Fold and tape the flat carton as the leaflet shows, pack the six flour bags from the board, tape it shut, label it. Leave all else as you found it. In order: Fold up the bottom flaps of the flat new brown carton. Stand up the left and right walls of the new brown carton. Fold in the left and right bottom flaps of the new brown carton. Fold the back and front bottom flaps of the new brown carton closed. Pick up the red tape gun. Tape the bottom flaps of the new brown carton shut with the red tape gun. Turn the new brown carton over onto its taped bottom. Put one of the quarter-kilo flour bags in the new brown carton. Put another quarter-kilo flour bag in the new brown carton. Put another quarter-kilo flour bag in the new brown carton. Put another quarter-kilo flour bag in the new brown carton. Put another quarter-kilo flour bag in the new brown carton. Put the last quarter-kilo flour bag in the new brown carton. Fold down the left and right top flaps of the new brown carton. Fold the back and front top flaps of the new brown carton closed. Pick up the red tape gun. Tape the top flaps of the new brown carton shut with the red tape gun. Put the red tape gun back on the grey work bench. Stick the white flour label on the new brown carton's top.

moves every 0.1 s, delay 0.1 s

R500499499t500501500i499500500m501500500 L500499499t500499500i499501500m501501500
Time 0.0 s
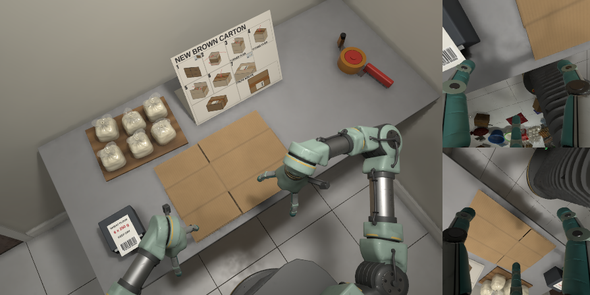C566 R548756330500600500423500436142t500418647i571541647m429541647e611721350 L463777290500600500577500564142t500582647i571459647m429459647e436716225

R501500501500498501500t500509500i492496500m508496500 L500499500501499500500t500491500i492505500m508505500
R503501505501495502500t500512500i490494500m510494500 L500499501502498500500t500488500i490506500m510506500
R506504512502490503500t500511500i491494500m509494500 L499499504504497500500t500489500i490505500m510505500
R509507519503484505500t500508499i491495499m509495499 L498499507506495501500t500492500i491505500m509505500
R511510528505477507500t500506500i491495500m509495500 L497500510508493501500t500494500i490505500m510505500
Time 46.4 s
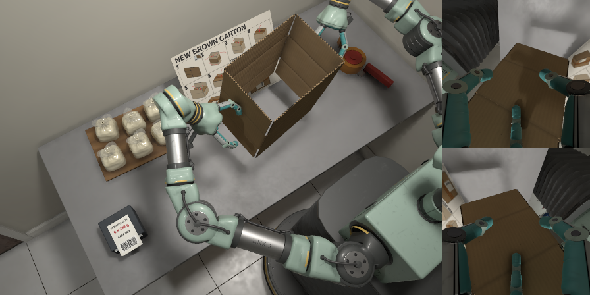C566 R579727432476578442516444418089t500448647i545526647m455526647e646695421 L505726366559579514421555527089t500552647i545474646m455474646e486702292

hold
Rm485511499
hold
hold
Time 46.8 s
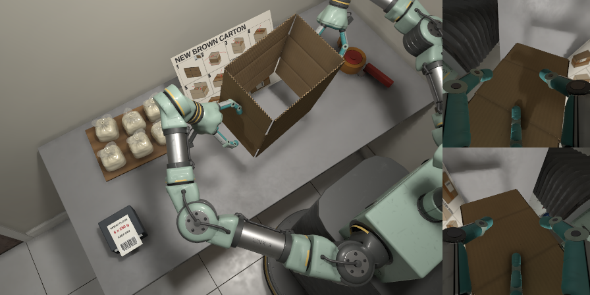C566 R579727432476578442515444418089t500448647i545526647m455526647e647695421 L505726366559579514421555527089t500552647i545474646m454473646e486702292

R498504495 L504505501m485492499
R497511494 L504513501499500501500
R496524492m485510498 L503526500
R494535491500498500500 L502538499
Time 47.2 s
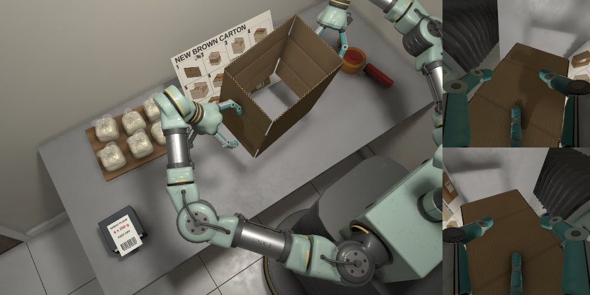C566 R579728432476578442515444418089t500448647i545526647m455527647e647696421 L505727366559579514421555526089t500552647i545474646m454474646e486703292

R493547490 L502549499499501501500
R493553490 L501556499
R493554491m483511499 L502556500498501501500m484491499
R494550491m482511498 L503552500
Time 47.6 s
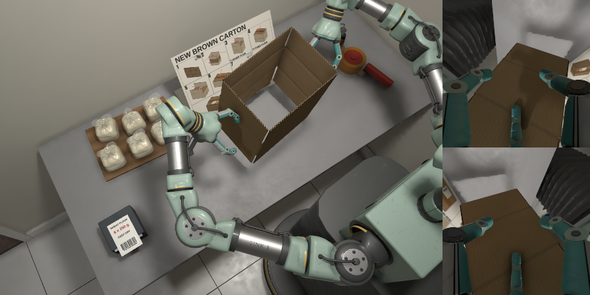C566 R578741431477578442516444419087t500448647i545526647m457525646e648704422 L504740366559580514420555526088t500552647i545474646m455474646e485710290

R496543492 L504544500m483491499
R497535493m480512498 L505537500m482490499
R498527494 L505528500
R498520494m479513498 L505521500
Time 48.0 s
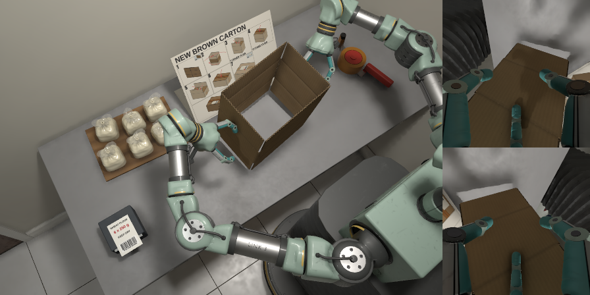C566 R577756430477578442516444419087t500448647i545526647m457525646e649713423 L503755365559580513420555525087t500552647i545474646m456475647e484718289

R499513495 L504514500m481489498
R500508496m479514498 L503510500
R500504497m478514498 L503506500
R501501497m478514497 L502504499
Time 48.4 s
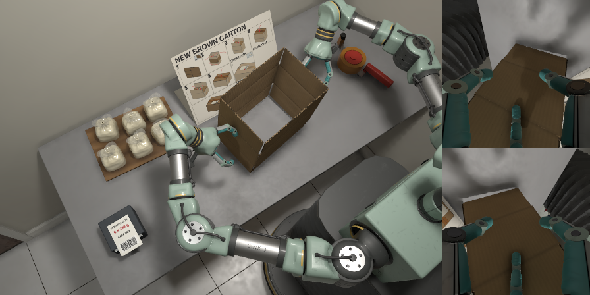C566 R577761430477578442516444419087t500448647i545526647m457525647e649716423 L503760365559580513420555526089t500552647i545474646m454473647e484721288

R502499498 L501502498
R504498499 L500502496m485492499
R505497502 L498501495m487493499
R507496504m484510497 L496499493
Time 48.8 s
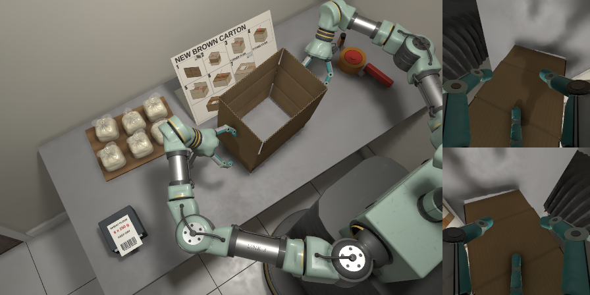C566 R578762431477578442516444419091t500448647i545526647m451528647e649716423 L502761364559580513420555526092t500552647i545474646m450471647e484721287

R509493505m488508498 L494495492m491495499
R511489507m492505499 L493490491m495497499
R513480509m498502500 L491481489m499499499
R514472510t500499500m499501500 L489472488m497498499
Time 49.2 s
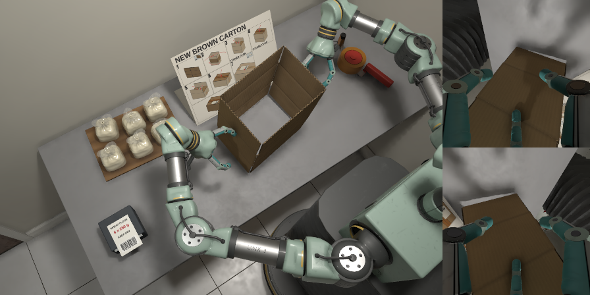C566 R580761432477578441517444419101t500448647i545526647m439536645e650715423 L500761362559580512420555526098t500552647i545474646m442467647e484720286

R514463510501500502500t500503500i495497500m510494502 L488464488502500501500t500497499i495502500m506503501
R512458509502500504500t500506500i492495500m513491503 L489459489504500501500t500505500i504497501m508504501
R510460507503500507500t500503500i495497500m512492502 L492460492508499502500
R507465505505500510500t500494500i505503500m504497500 L495465495512499503500t500507500i507496500m503502500
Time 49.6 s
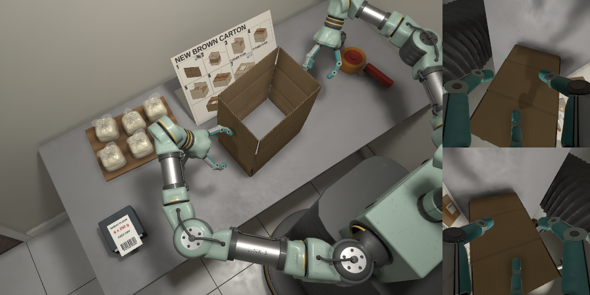C566 R584752436476578442518445418091t500450647i542524647m446532647e652709423 L496752359558580514420554527094t500552647i544474647m446469647e483715284

R503474502507501515500t500489500i512507500m499501499 L498474498517499505500t500504500i505498500m499500500
R500481500509501518500t500490500 L500482501520499506500m499499500
R498486499509501519500 L502487502520498506500
R497489498508501518500 L503489503519498505500
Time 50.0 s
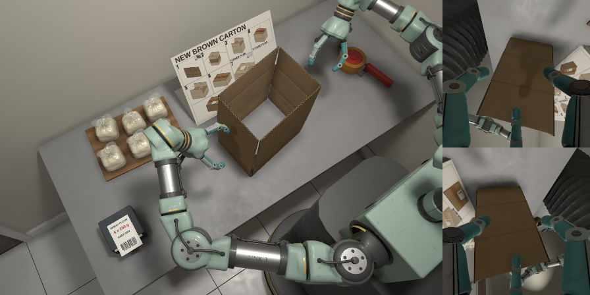C566 R584743438466578448524453415100t500442647i549528647m449530647e659707424 L494743358555580526417546533102t500559647i551471647m449470647e482713277

R498491498506501514500 L503492502515499504500
R498494498505501510500 L502494502512499503500
R499496499503501506500
R500497499
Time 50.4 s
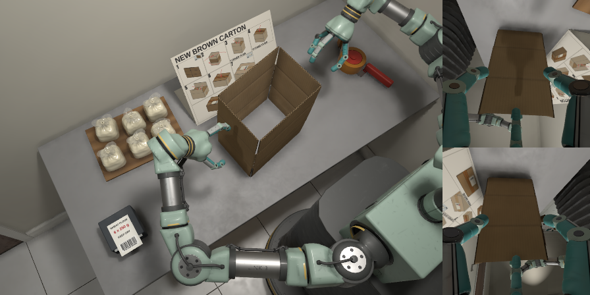C566 R583740438453575454530464411103t500440647i551529647m448530647e667710424 L495740360550576541415535539103t500559647i552471647m449470647e482716270

hold
hold
hold
hold
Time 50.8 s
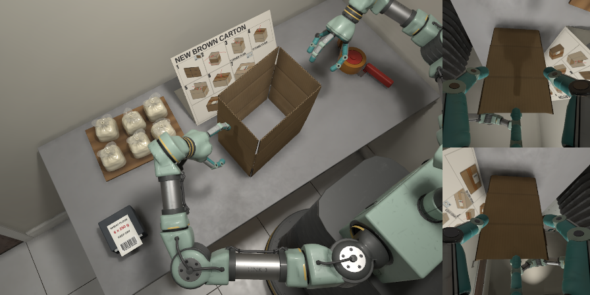C566 R583739438451574455530466411103t500440647i551529647m448530647e668711424 L495740360550575543415533540103t500559647i552471647m449470647e482717269

hold
R502500499 L502499499
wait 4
R497503497499500501500 L503503501501500499500
R492509495498499502500 L505509503502499498500
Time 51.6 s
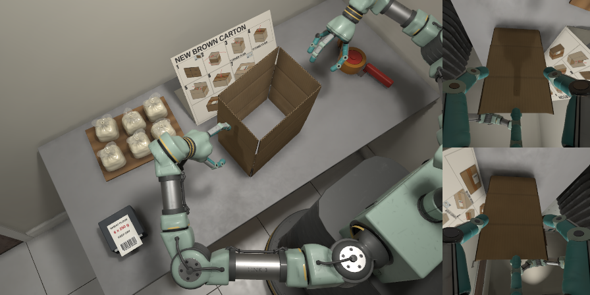C566 R583740438451574455530466411103t500440647i551529647m448530647e669711424 L495740360550575543415533540103t500559647i552471647m449470647e482717269

R483516491497499503500 L509516507503499497500
R476521487497498503500 L513521512503498497500
R469524481 L519524518
R465524475500498501500 L525525523500498500500
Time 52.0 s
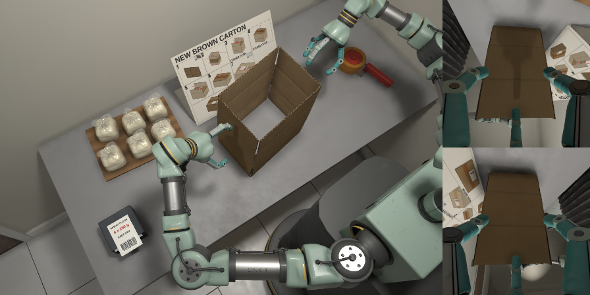C566 R579744436449572453532465412103t500440647i551529647m448530647e666714424 L497744362551573546415534540103t500559647i552471647m449470647e482720269

R464521470503499498500 L530521527498499503500
R466517469506499495500 L533517529495499505500
R470513470509500492500 L532514527492500509500
R474512473511500489500 L529513524489500512500m497500500
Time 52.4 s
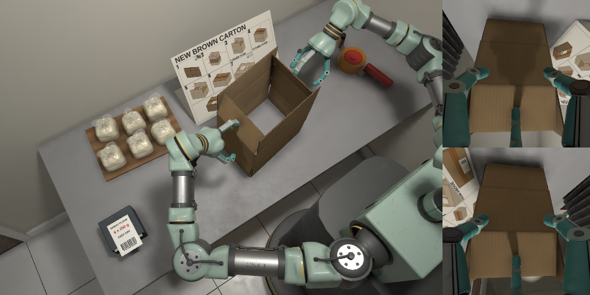C566 R568750429450573453533466412102t500440647i551529647m450529646e660719424 L504751370550574546414534538102t500559647i552471647m450470646e483724274

R479510478514500486500m497503501 L523510520486500515500
R485508483516500483500m495504501 L517508515484500517500m494498500
R490506489519500481500 L512506510482500519500
R494505492520500479500m498502500 L509504507481500521500m497499501
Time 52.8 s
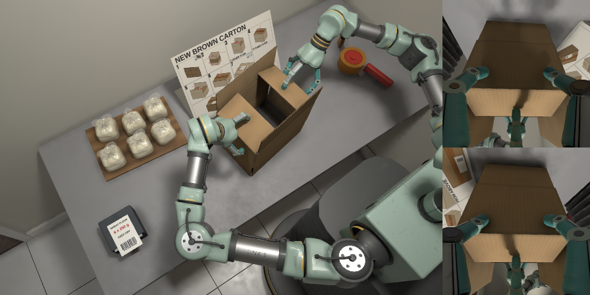C566 R561754422460584462529473408103t500440647i551529647m448530647e652715424 L511754376540584536410528535103t500559647i552471647m448470646e484720286

R495504493520500479500 L507504505480500521500m499500501
R496504494520500479500 L506503504480500522500
R497503495518500481500t500501500m501499500 L504502503481500521500m502501501
R498502496516500484500 L503498502483500519500t500503499i502498499m499500500
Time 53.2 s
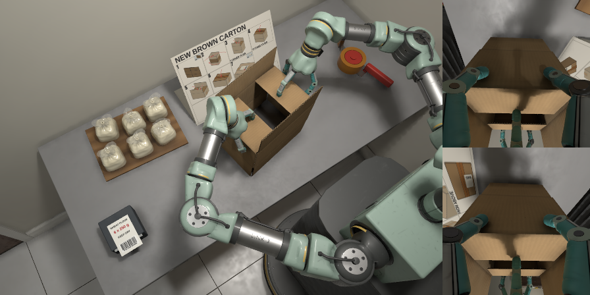C566 R560756421479596480525486404106t500439647i551529647m446532646e642706422 L513756378521596519406515531105t500559647i552471647m445469647e487711298

R500501497510500490500 L503490501486500516500m499499500
R502499498503499496500t500502500m501498501 L502480501489500512500t500505500i504497500m497498500
R505498499495499504500m501498501 L502467500492500508500t500506500i506497500m494496500
R507496499489499511500m502498501 L502456501t500503500i503498500m497497500
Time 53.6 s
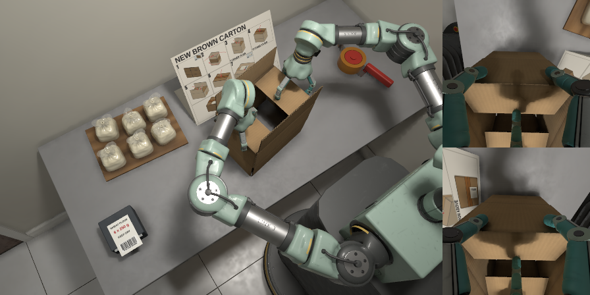C566 R559757420491599492523494403105t500439647i551529647m447531646e635700419 L514755378504600503405503530110t500563646i554469647m444468647e492702308

R510496499485500516500 L503446502498500503500t500508500i507496500m491495499
R512495498484500517500m504499500 L504441503500501502500t500503500i502499500m496497500
R513496497485500516500t500502500 L503443507501504502500t500509500i508495500m489494499
R512496497487500514500m504499500 L501448512502508503500t500502500i502499500m497498500
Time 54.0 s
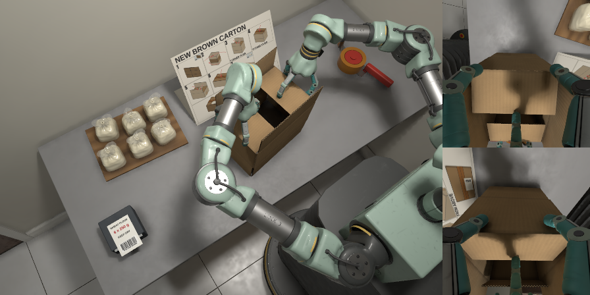C566 R561756420478595479525485404105t500440647i551529647m446530647e644706422 L514740379500600499404500530126t500570646i561465647m437464647e496690311

R511497497489500512500t500499500m504499500 L499458519503513505500t500509500i508495500m494497500
R509498497492500509500t500499500 L497467525505517507500t500503500i502499500m501501500
R507499496494500506500 L496477532506520508500t500507500i506497500m497498500
R506499496496500504500 L497484537506522508500
